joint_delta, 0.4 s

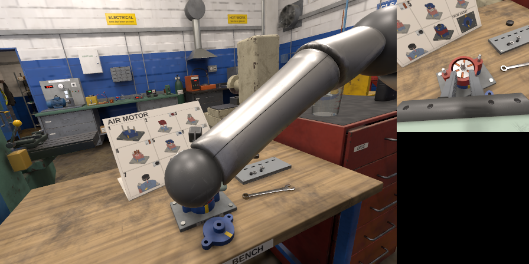R joints 39 46 43 87 95 -87 125, 589 -298 119, -10 -81 -57, -99 12 0, 23. Torso joints 464. Base. Camera 623 102 377, -11 -95 -29, -98 15 -11

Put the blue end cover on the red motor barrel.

R592413540706386691489512
